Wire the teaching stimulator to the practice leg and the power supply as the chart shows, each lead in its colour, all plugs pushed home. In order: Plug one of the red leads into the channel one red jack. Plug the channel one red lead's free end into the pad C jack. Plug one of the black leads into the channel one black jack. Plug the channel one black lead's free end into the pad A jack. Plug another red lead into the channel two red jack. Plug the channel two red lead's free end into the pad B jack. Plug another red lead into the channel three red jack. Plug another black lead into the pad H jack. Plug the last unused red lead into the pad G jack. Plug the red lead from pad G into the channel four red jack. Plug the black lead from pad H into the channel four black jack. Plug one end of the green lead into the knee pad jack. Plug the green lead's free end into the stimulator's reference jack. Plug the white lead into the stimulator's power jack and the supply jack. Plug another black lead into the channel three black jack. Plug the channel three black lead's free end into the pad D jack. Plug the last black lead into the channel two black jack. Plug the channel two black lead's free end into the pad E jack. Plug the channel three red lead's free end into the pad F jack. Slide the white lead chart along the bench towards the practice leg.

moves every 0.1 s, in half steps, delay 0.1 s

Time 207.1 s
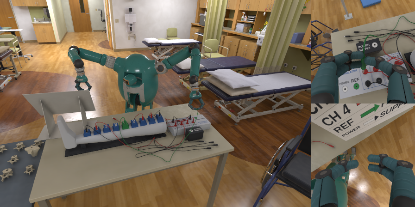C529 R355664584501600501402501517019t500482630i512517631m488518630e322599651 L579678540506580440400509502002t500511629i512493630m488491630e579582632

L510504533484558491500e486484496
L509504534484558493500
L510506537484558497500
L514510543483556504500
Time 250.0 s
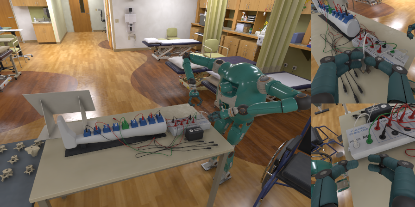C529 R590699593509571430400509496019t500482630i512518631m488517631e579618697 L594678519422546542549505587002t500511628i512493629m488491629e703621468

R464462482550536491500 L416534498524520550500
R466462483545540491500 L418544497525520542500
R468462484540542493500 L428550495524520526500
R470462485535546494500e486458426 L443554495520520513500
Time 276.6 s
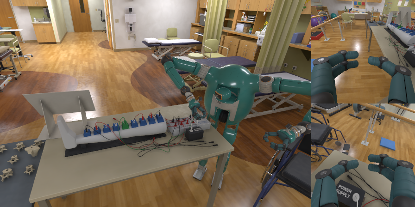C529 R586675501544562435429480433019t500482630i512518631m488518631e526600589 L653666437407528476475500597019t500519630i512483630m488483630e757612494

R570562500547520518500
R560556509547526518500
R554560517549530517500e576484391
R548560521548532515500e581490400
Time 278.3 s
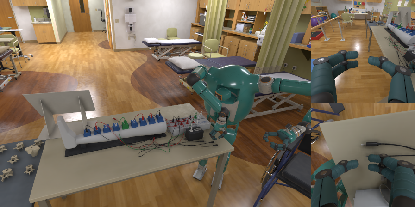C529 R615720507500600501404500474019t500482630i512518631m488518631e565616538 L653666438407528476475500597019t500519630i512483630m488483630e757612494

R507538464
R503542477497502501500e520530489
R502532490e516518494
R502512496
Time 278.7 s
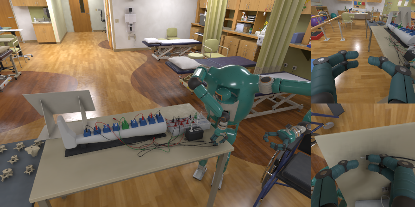C529 R616727501500600501403500475019t500482630i512518631m488518631e569622536 L653666437407528476475500597019t500519630i512483630m488483630e757613494

hold
hold
hold
Rm500500499
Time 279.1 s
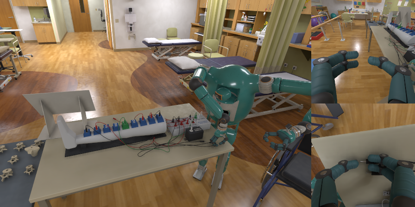C529 R617728501500600500403500475019t500482630i512518631m488517631e569623536 L653666438407528476475500597019t500519630i512483630m488483630e757612494

Ri500499500
R500502500
hold
hold
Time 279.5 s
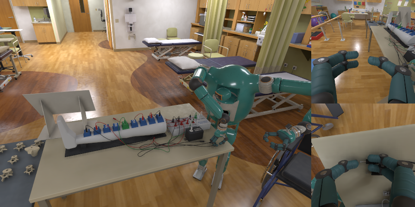C529 R617728501500600500403500475018t500482630i512517631m488517630e569623536 L653666438407528476475500597019t500519630i512483630m488483630e757612494

R502502490m500500501
R505502478
R508502473i500501500
R509502474
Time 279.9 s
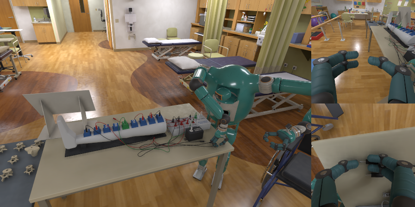C529 R617728498500600500403500475018t500482630i512517631m488517630e570624535 L653666438407528476475500597019t500519630i512483630m488483630e757612494

R506502481
Rm500501502
Rm500502502
hold
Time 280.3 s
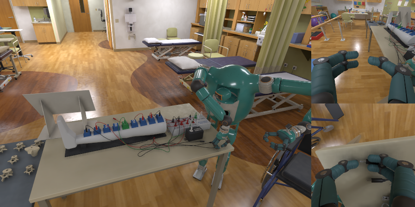C529 R618728495500600500403500475018t500482630i512517631m488516630e573626534 L653666438407528476475500597019t500519630i512483630m488483630e757612494

hold
hold
R500482500500508500500
R498466499501520498500m500502501
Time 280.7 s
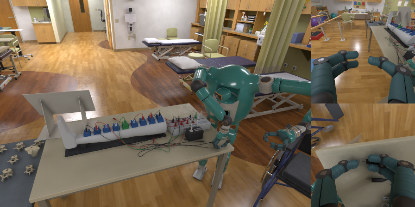C529 R618728495500600500403500475018t500482630i512518631m488517631e573626534 L653666438407528476475500597019t500519630i512483630m488483630e757612494

R498464499500534500500
R499474502502548501500m500499499
R500482500502558501500m500499499
R499488497500562500500
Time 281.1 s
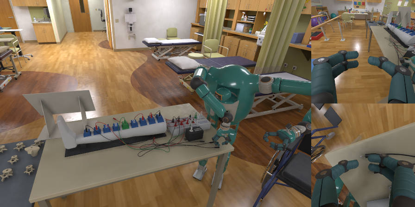C529 R618722495500600500400500500019t500482630i512518631m488518631e571621535 L653666438407528476475500597019t500519630i512483630m488483630e757612494

R498494499500562500500
R497496501503562499500
R498496499503562499500
R498498499500564500500e510484498
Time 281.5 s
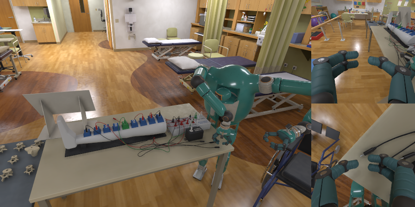C529 R618720495500600500411500545019t500482630i512518631m488518631e572618535 L653666438407528476475500597019t500519630i512483630m488483630e757612494

R500500500500564500500
R500502500502562501500
R498502499502558501500
R498502499500554500500
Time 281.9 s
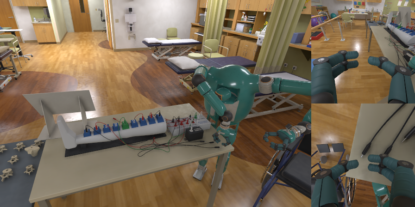C529 R617720494500600500447500585019t500482630i512518631m488518631e574615535 L653666438407528476475500597019t500519630i512483630m488483630e757612494

R498502499500544500500
R500502500500532500500
R498500499500518500500
hold
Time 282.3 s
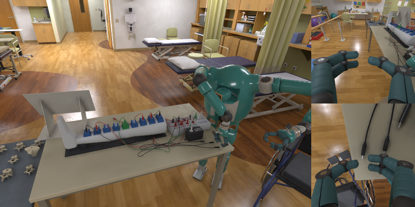C529 R617720494501600500472500596019t500482630i512518631m488518631e575615534 L653666438407528476475500597019t500519630i512483630m488483630e757612494

hold
hold
R489520500500508500500
R477538499500518500500
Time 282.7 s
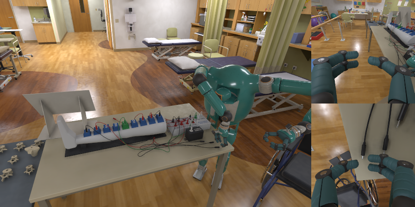C529 R617720494501600500475500597019t500482630i512518631m488517631e575614534 L653666438407528476475500597019t500519630i512483630m488483630e757612494

R472540499502520501500
R473532497501518503500
R484524497499512502500
R494518499500506500500
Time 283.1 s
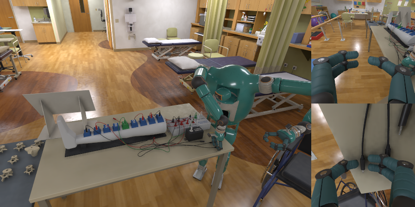C529 R611728494499600500489500599019t500482630i512518631m488517631e573620534 L653666437407528476475500597019t500519630i512483630m488483630e757612494

hold
R499506502500500500500
hold
Rt500499501i500500501
Rt500503501i500496501m500496501
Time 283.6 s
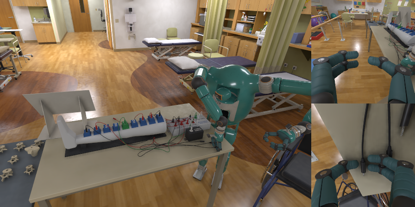C529 R611729494500600500491500600018t500482629i512517630m488517630e573621534 L653666438407528476475500597019t500519630i512483630m488483630e757612494

R500504500t500504500m500495500
R500502500i500495500
Rt500503500i500495500m500495500
Rt500503500i500496500m500495500
R502500501i500496501
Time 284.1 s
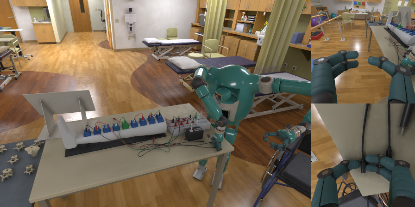C529 R611729493500600500491500600008t500486629i512511630m488511630e573621534 L653666438407528476475500597019t500519630i512483630m488483630e757612494

Rt500498500i500496500m500501500
Rt500502499i500498499m500498499
Rt500510494i500494496m500492496
Rt500516489i500490493m500487492
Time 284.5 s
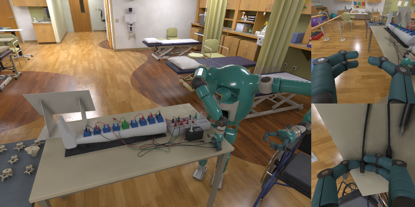C529 R611729494500600500491500600007t500486629i512509630m488511630e573621534 L653666438407528476475500597019t500519630i512483630m488483630e757612494

Rt500517488i500487491m500485491
Rt500516489
R500502500i500487493
Rt500516489m500485492
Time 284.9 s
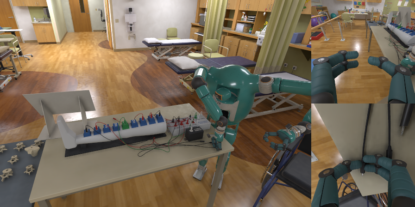C529 R611729494500600500491500600002t500489628i512508629m488509630e573621534 L653666438407528476475500597019t500519630i512483630m488483630e757612494

hold
hold
hold
hold
R497478501
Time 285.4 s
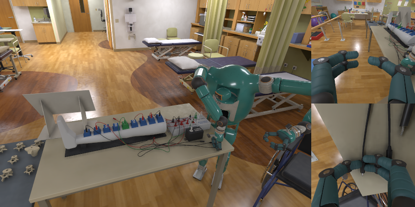C529 R611729494500600500491500600002t500489628i512508629m488509630e573621534 L653666438407528476475500597019t500519630i512483630m488483630e757612494

R491452500499498502500
R477424497498496504500t500517488i500486492m500485491
R465410496499494506500
R444402493498492510500
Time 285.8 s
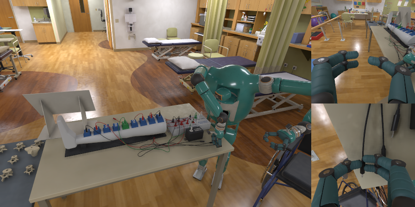C529 R608720493498600499489500599002t500489629i512507630m488508630e571613536 L653666437407528476475500597019t500519630i512483630m488483630e757612494

R429404493497488512500
R419408491496486514500
R412414492495486515500
R407420494495484517500
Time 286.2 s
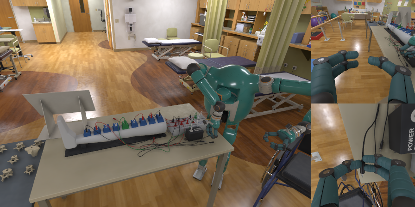C529 R594699492490599496481502598002t500489629i512507630m488508630e563598544 L653666437407528476475500597019t500519630i512483630m488483630e757612494

R402426494493484516500e468450547
R399432497488482517500e468452554
R397434501486482518500
R396438503483482519500
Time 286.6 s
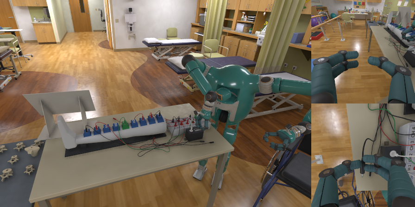C529 R572682490479597488469505595002t500489629i512507630m488508630e555587555 L653666437407528476475500597019t500519630i512483630m488483630e757612494

R393446506483480519500
R392448507480476520500
R390456511480474520500
R391464514480470522500
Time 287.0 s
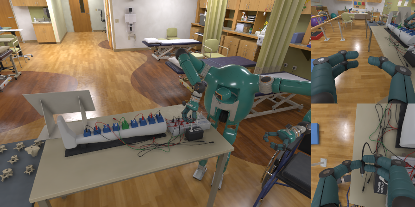C529 R548669491469591471453512587002t500489629i512507630m488508630e545581570 L653666437407528476475500597019t500519630i512483630m488483630e757612494

R392472516479466523500e441522590
R397480521478462525500e437540599
R398488523478460525500e443550601
R403488523477458527500e460540596
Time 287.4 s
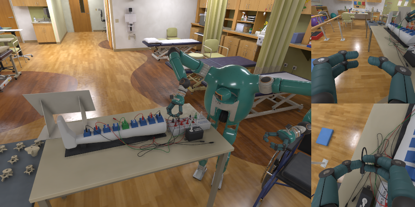C529 R525663494465579449430514570002t500489629i512507630m488508630e532585590 L653667438407528476475500597019t500519630i512483630m488483630e757613494

R406500525479456528500e467548590
R411500524479454528500e475548583
R409508528479454528500
R409508528476456529500
